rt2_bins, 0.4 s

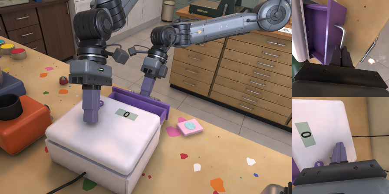R 721 -19 128, 50 34 -79, 85 -1 53, 0. L 479 -17 44, 60 7 -80, -79 -9 -60, 9. Camera 966 250 454, -71 -38 -60, -52 85 7

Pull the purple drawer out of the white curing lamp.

0 128 128 128 128 128 128 255 110 126 128 128 129 127 186
